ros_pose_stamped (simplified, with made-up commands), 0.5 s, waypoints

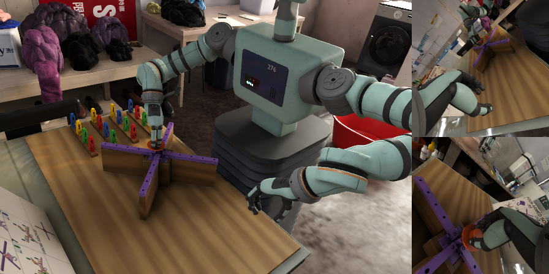R 434 -79 165, 1 0 -100, 51 86 1, 16, tips 13 24 105, 18 52 106, 3 52 105. L 416 337 227, 0 -1 -100, -34 94 -1, 31, tips 12 -18 104, 18 -61 105, 4 -62 105. Base. Camera 831 577 703, -56 -62 -55, -78 62 9
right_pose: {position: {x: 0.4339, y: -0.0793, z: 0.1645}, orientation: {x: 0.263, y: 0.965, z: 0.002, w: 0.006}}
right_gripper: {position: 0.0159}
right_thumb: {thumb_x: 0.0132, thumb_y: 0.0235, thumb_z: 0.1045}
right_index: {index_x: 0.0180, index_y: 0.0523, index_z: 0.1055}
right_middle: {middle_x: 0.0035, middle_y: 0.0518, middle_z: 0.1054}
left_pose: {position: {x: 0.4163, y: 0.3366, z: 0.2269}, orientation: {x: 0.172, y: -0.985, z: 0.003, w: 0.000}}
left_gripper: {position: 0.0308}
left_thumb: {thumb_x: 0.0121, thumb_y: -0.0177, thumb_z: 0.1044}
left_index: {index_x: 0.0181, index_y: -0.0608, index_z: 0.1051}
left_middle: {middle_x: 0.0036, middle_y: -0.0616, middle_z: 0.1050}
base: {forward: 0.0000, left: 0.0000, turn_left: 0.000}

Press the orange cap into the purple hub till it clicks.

right_pose: {position: {x: 0.4201, y: -0.0856, z: 0.1494}, orientation: {x: 0.261, y: 0.965, z: 0.000, w: 0.000}}
right_gripper: {position: 0.0011}
right_thumb: {thumb_x: 0.0131, thumb_y: 0.0334, thumb_z: 0.1015}
right_index: {index_x: 0.0170, index_y: 0.0453, index_z: 0.1035}
right_middle: {middle_x: 0.0034, middle_y: 0.0478, middle_z: 0.1044}
left_pose: {position: {x: 0.4168, y: 0.3362, z: 0.2271}, orientation: {x: 0.179, y: -0.984, z: 0.001, w: 0.000}}
left_thumb: {thumb_x: 0.0122, thumb_y: -0.0175, thumb_z: 0.1045}
left_index: {index_x: 0.0181, index_y: -0.0601, index_z: 0.1051}
left_middle: {middle_x: 0.0036, middle_y: -0.0617, middle_z: 0.1050}
